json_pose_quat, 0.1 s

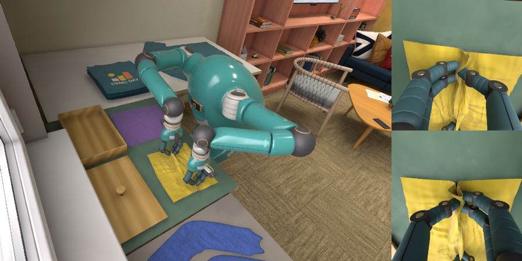R 394 215 15, 0 1 -100, -99 -12 0, 0, tips 0 -3 141, 12 13 144, -12 9 145. L 368 387 15, -2 0 -100, 99 12 -2, 0, tips 0 10 143, 12 -4 144, -12 -4 144. Base. Camera 726 820 724, -46 -62 -64, -86 49 14
{"right": {"position": [0.394, 0.215, 0.015], "rotation": [0.001, -0.747, 0.665, 0.004], "gripper": 0.000, "thumb": [0.000, -0.003, 0.141], "index": [0.012, 0.013, 0.144], "middle": [-0.012, 0.009, 0.145]}, "left": {"position": [0.368, 0.387, 0.015], "rotation": [0.008, -0.663, -0.748, 0.007], "gripper": 0.000, "thumb": [0.000, 0.010, 0.143], "index": [0.012, -0.004, 0.144], "middle": [-0.012, -0.004, 0.144]}, "base": [0.000, 0.000, 0.000]}

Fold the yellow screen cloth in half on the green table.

{"right": {"position": [0.395, 0.215, 0.011], "rotation": [-0.001, -0.747, 0.664, 0.003], "thumb": [0.000, -0.003, 0.142], "index": [0.012, 0.013, 0.145], "middle": [-0.012, 0.004, 0.144]}, "left": {"position": [0.369, 0.387, 0.014], "rotation": [0.008, -0.663, -0.748, 0.008], "gripper": 0.001, "thumb": [0.000, 0.013, 0.144], "index": [0.012, -0.006, 0.146], "middle": [-0.012, -0.007, 0.146]}}
